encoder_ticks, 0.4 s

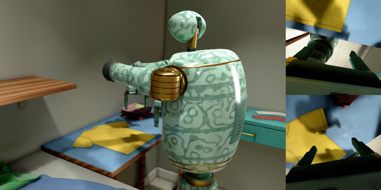R joints 92 42 -89 113 119 -108 -41, 447 -163 133, 0 0 -100, -54 -84 0, 110. L joints 101 -12 -103 110 114 -91 -31, 250 -105 101, 0 0 -100, 0 -100 0, 110. Torso joints 298. Base. Camera -320 1045 566, 50 -83 -25, -85 -52 4
3096,2522,1041,3332,3399,819,1576,110,3192,1906,871,3296,3343,1009,1700,110,298,0,0,2048

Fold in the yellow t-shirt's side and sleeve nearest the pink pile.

3096,2523,1041,3334,3400,818,1577,110,3193,1905,870,3297,3343,1009,1701,110,298,21,8,2048
